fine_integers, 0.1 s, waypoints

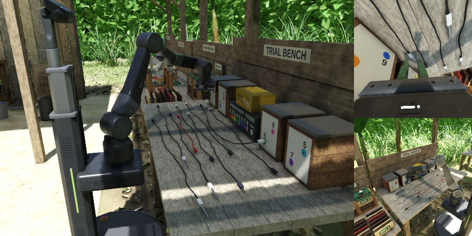R 601 355 98, 17 39 -91, -91 42 0, 23. Base. Camera 152 -1291 512, 15 94 -30, 99 -17 -3
60138,35514,9792,-14890,23193,3333,2281,0,0,0

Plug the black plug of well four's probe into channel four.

59867,44488,9505,-16831,22009,3744,2281,69,-63,1
